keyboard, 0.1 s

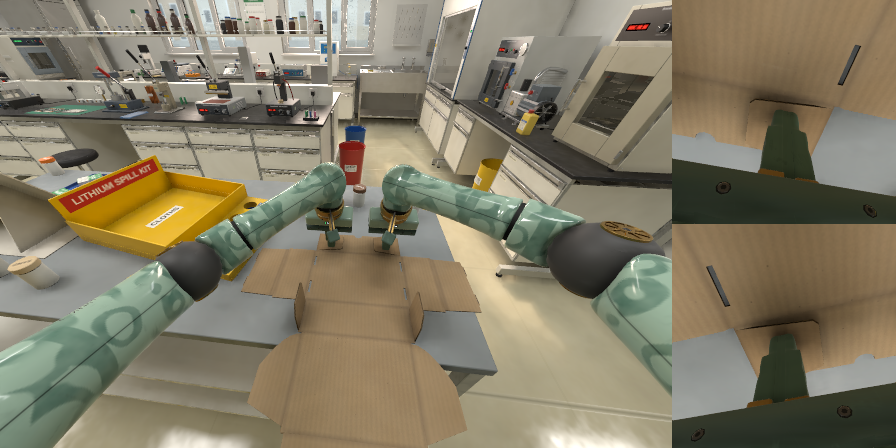R 137 430 440, 1 99 17, -100 0 9, 0. L -12 430 452, 3 98 17, -99 1 11, 0. Base. Head 6 39. Camera 1304, 0 63 78, 100 0 0

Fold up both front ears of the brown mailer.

R> r1 L> r2
